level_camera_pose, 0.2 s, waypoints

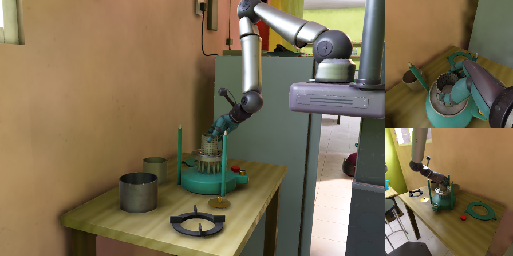R 73 272 1310, -62 78 2, 1 -1 100, 57, tips 15 8 124, 22 80 126, 4 82 125, -13 77 122, -28 82 110. Base. Camera 470, 0 18 98, 100 -2 0
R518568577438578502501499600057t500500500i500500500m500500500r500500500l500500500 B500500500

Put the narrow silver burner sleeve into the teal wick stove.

R518568577438578502501499600058t500498500i500502500m500502500r500502500l500502500
